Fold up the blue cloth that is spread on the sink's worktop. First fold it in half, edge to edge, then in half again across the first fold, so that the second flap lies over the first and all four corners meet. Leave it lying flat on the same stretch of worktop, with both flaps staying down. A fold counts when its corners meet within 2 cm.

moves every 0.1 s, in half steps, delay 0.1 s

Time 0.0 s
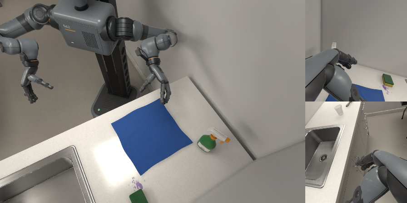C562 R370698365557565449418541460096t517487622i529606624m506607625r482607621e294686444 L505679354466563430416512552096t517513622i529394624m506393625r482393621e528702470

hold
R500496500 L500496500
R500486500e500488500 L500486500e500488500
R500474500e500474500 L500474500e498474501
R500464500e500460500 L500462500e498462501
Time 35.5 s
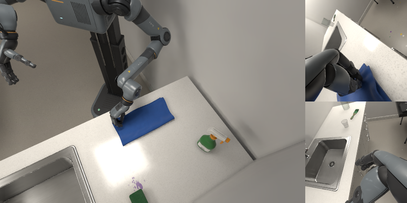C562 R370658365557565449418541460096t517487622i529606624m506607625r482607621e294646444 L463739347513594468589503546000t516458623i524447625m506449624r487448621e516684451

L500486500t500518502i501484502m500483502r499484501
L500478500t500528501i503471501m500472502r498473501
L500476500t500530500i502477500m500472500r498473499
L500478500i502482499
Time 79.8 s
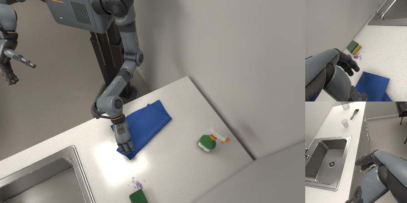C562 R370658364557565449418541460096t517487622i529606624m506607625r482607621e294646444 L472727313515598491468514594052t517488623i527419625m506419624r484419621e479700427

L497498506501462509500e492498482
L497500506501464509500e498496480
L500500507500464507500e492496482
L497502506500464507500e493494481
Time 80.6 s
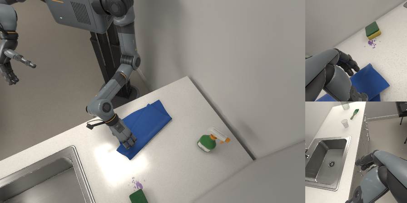C562 R370658365557565449418541460096t517487622i529606624m506607625r482607621e294646444 L471728316507600496423508564052t517488623i527419625m506419624r484419621e476698420

L500502500500484504500
L501502502501490502500
hold
hold
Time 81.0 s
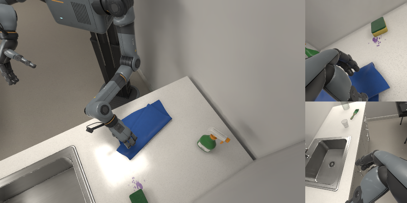C562 R370658364557565449418541460096t517487622i529606624m506607625r482607621e294646444 L471728316505600497417506555052t517488623i527419625m506419624r484419621e475697417

L501510497501502502500t500503500i500497500m500497500r500497500
L500522493501504502500
L502536492500504500500
L502544492500504500500
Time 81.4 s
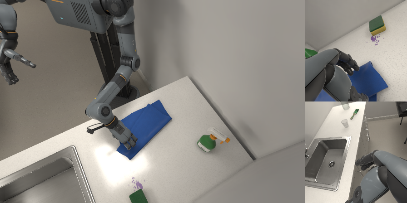C562 R370658365557565449418541460096t517487622i529606624m506607625r482607621e294646444 L471731315505600497418505557057t517490623i527417625m506416624r484416621e475697417

L500542493
L500532496498502501500
L499522498
L501514502
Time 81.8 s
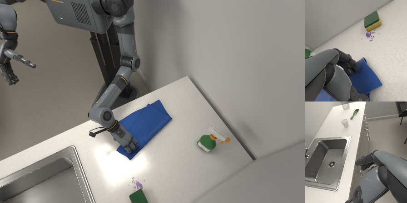C562 R370658364557565449418541460096t517487622i529606624m506607625r482607621e294646444 L471739314504600497419505558058t517490623i527416625m506416624r484416621e475697417

L501506502
L500502500
hold
hold
hold
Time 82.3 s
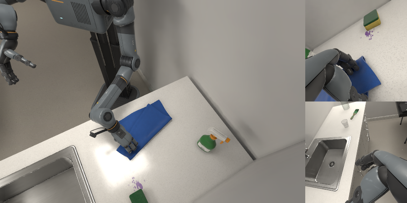C562 R370658364557565449418541460096t517487622i529606624m506607625r482607621e294646444 L471741314504600497419505558058t517490623i527416625m506416624r484416621e475698417

L502502499t500496500i500503500m500503500r500503500
L505502497t500494500i500505500m500505500r500505500
L507502496
L507500496t500495500i500505500m500505500r500505500
L505500497t500496500i500505500m500505500r500505500
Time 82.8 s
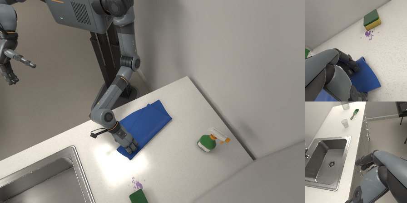C562 R370658365557565449418541460096t517487622i529606624m506607625r482607621e294646444 L472741314504600497419505558048t517485624i527421625m506420624r485421621e475697417

L505500497i500505500m500505500r500505500
L505500497t500496500i500505500m500505500r500505500
L507500496t500496500i500505500m500505500r500505500
L507500496t500496500i500505500m500505500r500505500
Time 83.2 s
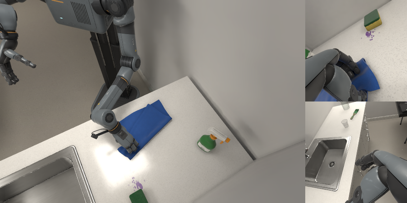C562 R370658365557565449418541460096t517487622i529606624m506607625r482607621e294646444 L473741313504600497419505558039t517482624i526427625m506426624r485427621e476697417

L505500497t500496500i500505500m500505500r500505500
L505500497t500496500i500505500m500505500r500505500
L505500497t500496500i500505500m500505500r500506500
L503500498t500495500i500505500m500505500r500506500
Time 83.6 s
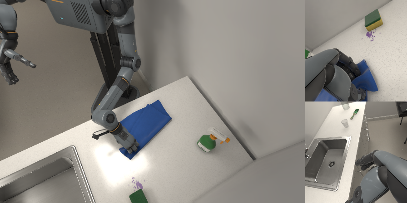C562 R370658365557565449418541460096t517487622i529606624m506607625r482607621e294646444 L474741312504600497419505558029t517477624i525433625m506432624r486433621e476697416

L503500498t500495500i500505500m500505500r500506500
L504500495t500495500i500505500m500505500r501506500
L504502495t500495500i500505500m500505500r501506500
L503502498t500495500i499505500m500505500r501506500
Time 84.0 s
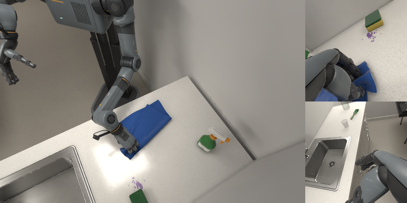C562 R370658365557565449418541460096t517487622i529606624m506607625r482607621e294646444 L475741311504600497419505558018t517472624i525438625m506438625r486440621e476697415

L503500498t500494500i499505500m500505500r501506500
L503500498t500494500i499506500m500505500r501506500
L503502498t500493500i499507500m500506500r501506499
L503502498t500492499i499507499m500506499r501506499
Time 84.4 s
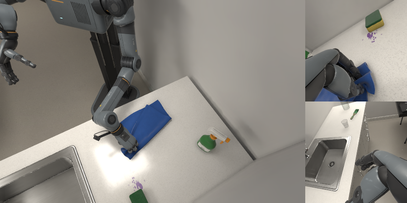C562 R370658365557565449418541460096t517487622i529606624m506607625r482607621e294646444 L476741311504600497419505558009t516469624i524443626m506443625r487448622e477696415

L503502498t501496499i499509498m500506499
Li500505498m500507499
L503500498i500504499
L503490498t501485496i499507497m500502498
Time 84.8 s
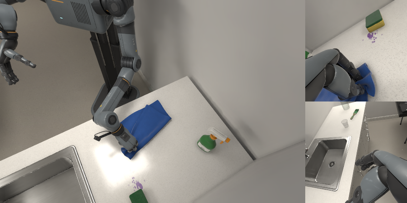C562 R370658365557565449418541460096t517487622i529606624m506607625r482607621e294646444 L477741310504600497419505558007t516471625i524447625m506448626r487452621e477696415

L505478497t503470490i499515494m500505496
L511464491t505459482i498522490m500509494
L514458489t506457480i498523489m500511494
L509472492
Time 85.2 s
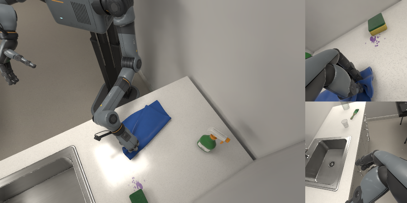C562 R370658364557565449418541460096t517487622i529606624m506607625r482607621e294646444 L478735309504600497419505558002t515466624i524449625m506448625r487453621e477696414

L503490498t507459480i498523489m500512494
hold
Lt507459479i498524488m500513493
hold
L498502501
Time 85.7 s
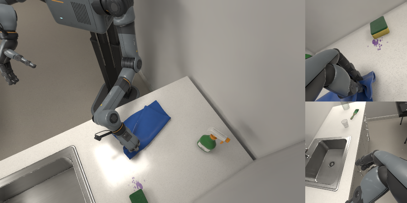C562 R370658364557565449418541460096t517487622i529606624m506607625r482607621e294646444 L479733308504600497419505558001t515466624i524449625m506447625r487453621e478695413

L493512504
L488522507
L485526506e500502504
L485526506
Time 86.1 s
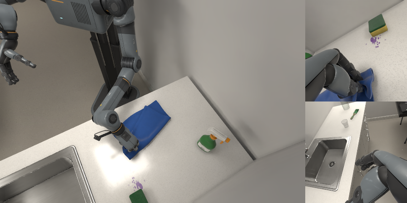C562 R370658364557565449418541460096t517487622i529606624m506607625r482607621e294646444 L477736309504600497419505558001t515466624i524449625m506447625r487453621e477696414

L491516505
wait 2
Lt507459480
Lt505473489i499511495m500503497r499492502
Lt502501498i501487501m500485500r498479502
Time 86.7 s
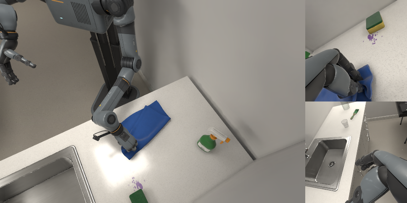C562 R370658365557565449418541460096t517487622i529606624m506607625r482607621e294646444 L476739310504600497419505558001t515466624i524449625m506447625r487453621e477696414

Lt502519499i502476500m500474499r497468501
Lt502525500i503473499m500476500r498478499
Lt501523500i502478498m500483499
Lt500510500i501490499m500494500r499494499
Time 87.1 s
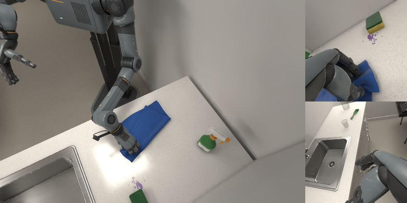C562 R370658364557565449418541460096t517487622i529606624m506607625r482607621e294646444 L476739310504600497419505558036t517479624i526428626m506425625r485424622e477696414

Lt500502500i500498500
Lt500499500
Lr500499500
hold
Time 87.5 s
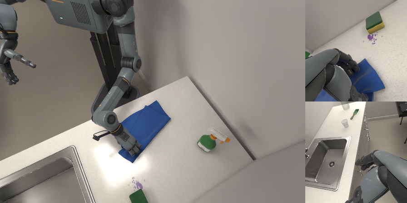C562 R370658364557565449418541460096t517487622i529606624m506607625r482607621e294646444 L476739310504600497419505558053t517488624i527419625m506419625r484419621e477696414

L500498500
L500494500
L498486501
L498480504499502498500
L493472509497502495500
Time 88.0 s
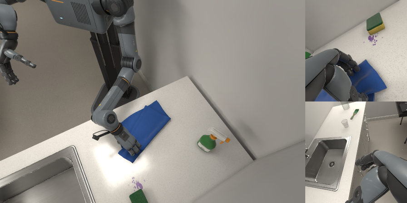C562 R370658364557565449418541460096t517487622i529606624m506607625r482607621e294646444 L476737310504600496419505558052t517488624i527419625m506419625r484419621e477696414

L487466517493504492500
L473466530490508487500
L463470543484512481500
L459484548482514478500
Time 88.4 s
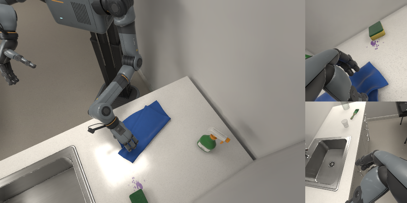C562 R370658364557565449418541460096t517487622i529606624m506607625r482607621e294646444 L472730315512599490422515561052t517488624i527419625m506419625r484419621e478698418

L460500547482514478500
L466512536484512481500
L476520526486510485500
L486522515489508490500
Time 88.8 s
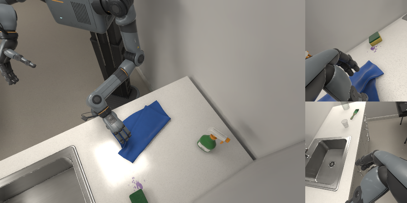C562 R370658365557565449418541460096t517487622i529606624m506607625r482607621e294646444 L464730323525594476432535565052t517488624i527419625m506419625r484419621e480700429

L493522509493504492500
L498512504
hold
hold
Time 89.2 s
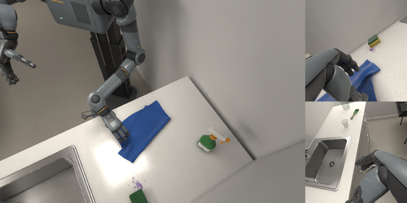C562 R370658364557565449418541460096t517487622i529606624m506607625r482607621e294646444 L463733324529591471436541565052t517488624i527419625m506419625r484419621e482700431

L498516513e510498508
L498528524
L500530519
L498524508
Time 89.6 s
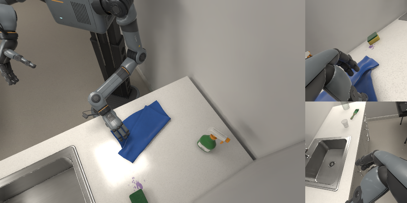C562 R370658364557565449418541460096t517487622i529606624m506607625r482607621e294646444 L463737328528591471436541565052t517488624i527419625m506419625r484419621e483700433

L486514508
L475506513
L470504516
L470504516t500504500
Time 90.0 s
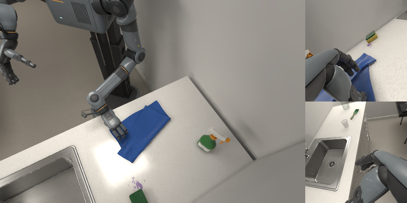C562 R370658365557565449418541460096t517487622i529606624m506607625r482607621e294646444 L460739330528591471436541565049t517484623i527419625m506419625r484419621e482700434

L470504516
L470504516t500506501
L468504517t500507501
L471500515
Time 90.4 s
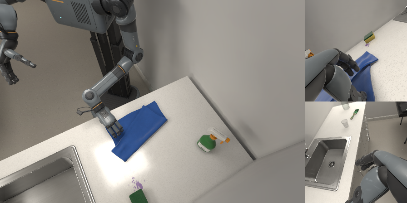C562 R370658365557565449418541460096t517487622i529606624m506607625r482607621e294646444 L453739333528591471436541565049t517484623i527419625m506419625r484419621e478701435

L482488506t500508500e504500491
L496472493504498502500e509498483
L509456472508496509500t501505500e502494468
L518450452514492515500t500498500e493492453
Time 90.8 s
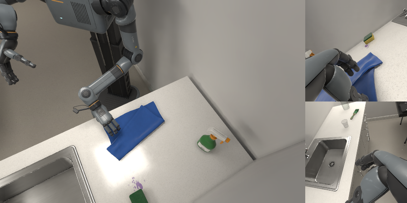C562 R370658365557565449418541460096t517487622i529606624m506607625r482607621e294646444 L450735333527592473435538565056t517491624i527419625m506419625r484419621e478701434

L524458439518488519500t500496500e483490440
L525472432519488521500
L521486437516488519500
L518494448513490513500
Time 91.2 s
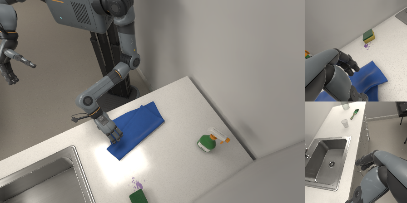C562 R370658365557565449418541460096t517487622i529606624m506607625r482607621e294646444 L455728320515598487425520563053t517488624i527419625m506419625r484419621e475699422

L515498463508494509500
L513500474504496507500
L506500487502498503500
L502500496
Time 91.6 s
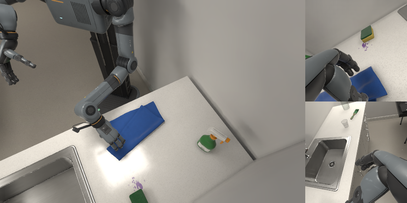C562 R370658364557565449418541460096t517487622i529606624m506607625r482607621e294646444 L458728313509599493421511560053t517488624i527419625m506419625r484419621e471696414

hold
hold
L496510498500504500500
L493524492500506500500
L490542487499508498500
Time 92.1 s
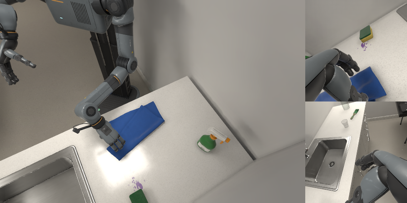C562 R370658365557565449418541460096t517487622i529606624m506607625r482607621e294646444 L457729312508599493422511562053t517488624i527419625m506419625r484419621e471696413

L486550485499508498500
L489546490498506501500
L494536494498504501500
L497526499
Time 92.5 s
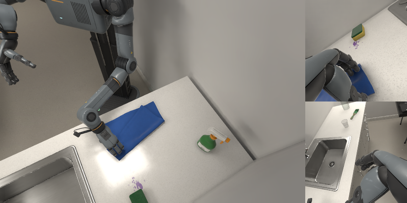C562 R370658364557565449418541460096t517487622i529606624m506607625r482607621e294646444 L455739310509599492425511566053t517488624i527419625m506419625r484419621e470696412

L500516500
hold
hold
hold
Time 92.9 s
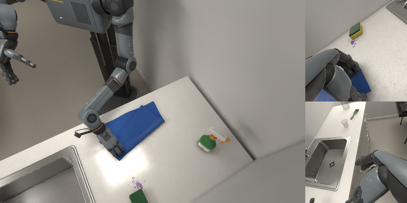C562 R370658365557565449418541460096t517487622i529606624m506607625r482607621e294646444 L455741310509599492426512566053t517488624i527419625m506419625r484419621e470696412

L502504499t500497500i500503500m500503500r500503500
L505504497t500495500i500505500m500505500r500505500
L507504496m500505500r500505500
L507504496i500505500m500505500r500505500
L507502496503500501500t500496500i499505500m500505500r500505500
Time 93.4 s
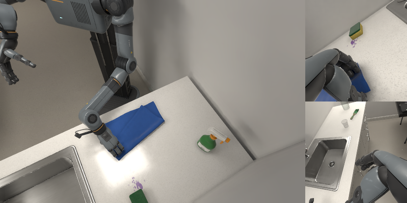C562 R370658365557565449418541460096t517487622i529606624m506607625r482607621e294646444 L455741309508599492426512566046t516485624i526423625m506423625r485423621e470696412

L507502496504500502500t500496500i499505500m500505500r500505500
L506500494505500504500t500495500i499505500m500505500r500506500
L506498494503500505500t500495500i499506500m500505500r500506500
L505498497503500505500t500495500i499506500m500505500r501506500
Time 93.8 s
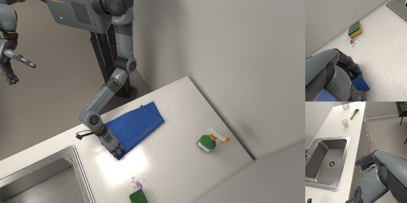C562 R370658365557565449418541460096t517487622i529606624m506607625r482607621e294646444 L457741308506600495426508566035t517481624i526430625m506429625r485430621e470695411

L505498497505500504500t500495500i499506500m500505500r501506500
L504498495t500495500i499506500m500505500r501506500
L504500495t500495500i499506500m500505500r501506500
L503502498t500494500i499506500m500505500r501506500
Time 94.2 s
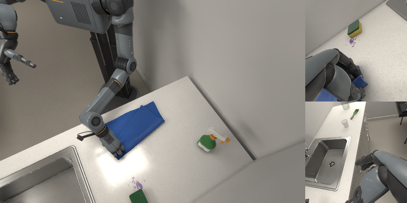C562 R370658365557565449418541460096t517487622i529606624m506607625r482607621e294646444 L457741307504600497425505566023t517476624i525437625m506435625r486437621e470695410

L503502498t500494500i499507500m500505500r501506500
L503500498t500494500i499507500m500505500r501506500
L503500498t500494500i499507500m500505500r501506499
L503502498t500494500i499508499m500505500r501506499
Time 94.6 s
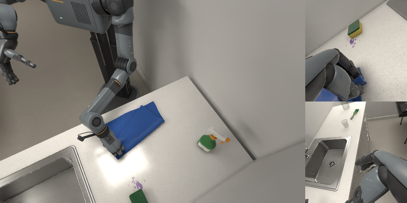C562 R370658365557565449418541460096t517487622i529606624m506607625r482607621e294646444 L458741307504600497425505566010t517469624i524444626m506441625r487445622e471695410

L502502496t500493500i499508498m500505500r501506500
L502502496t500493499m500505500
L503500498t501496499m500506500r500503500
L503500498i500503499m500506500
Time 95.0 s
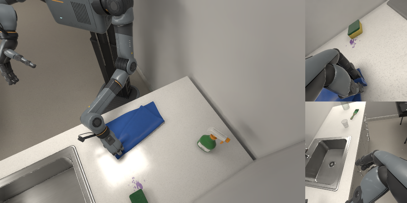C562 R370658365557565449418541460096t517487622i529606624m506607625r482607621e294646444 L459741306504600497425505566003t516467625i524448625m506447625r487451621e471694409

L503502498t501489497i500506498m500503498
Lt503474491i499513495m500505496
L501500497t505462483i498521490m500509494
L504490495t506459480i498524489m500511494
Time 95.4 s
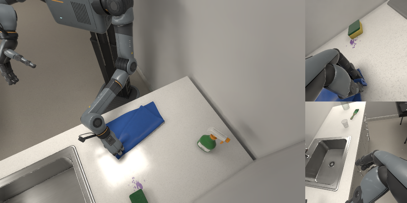C562 R370658365557565449418541460096t517487622i529606624m506607625r482607621e294646444 L459741306504600497425505566000t516465624i524449625m506448625r487452621e471694409

L508476493
L513460487
L519452482t507460480i498524488m500512494
L515466486e513492487
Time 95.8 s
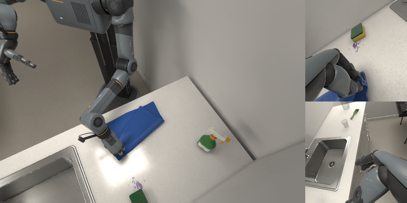C562 R370658364557565449418541460096t517487622i529606624m506607625r482607621e294646444 L461735304504600497425505566000t515464624i524449625m506448625r487452621e472694408

hold
hold
hold
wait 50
L508498490501504502500
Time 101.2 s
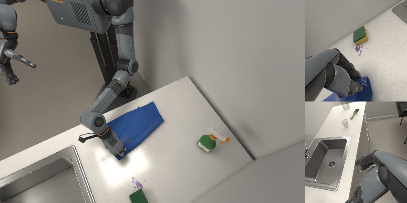C562 R370658364557565449418541460096t517487622i529606624m506607625r482607621e294646444 L463732303504600497425505566000t515464624i524449625m506448625r487452621e473693406

L518496480502508503500
L530498468506514506500
L537504460509518507500
L540512458507520508500
